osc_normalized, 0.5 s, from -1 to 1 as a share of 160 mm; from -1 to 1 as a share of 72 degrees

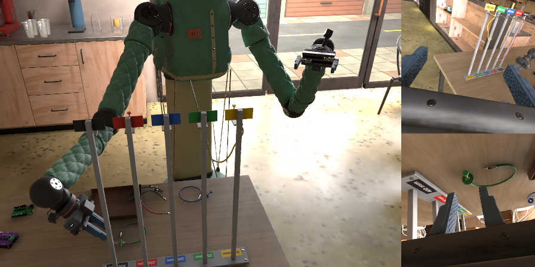R 916 -561 65, 15 64 -76, -97 23 0, 32. L 766 204 449, 75 -66 -8, -66 -75 0, 110. Camera 1742 -508 815, -84 26 -48, 30 95 -1

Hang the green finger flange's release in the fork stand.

[0.020, 0.084, -0.221, 0.000, 0.000, 0.000, 0.42, 0.000, 0.000, 0.000, 0.000, 0.000, 0.000, -1.00]
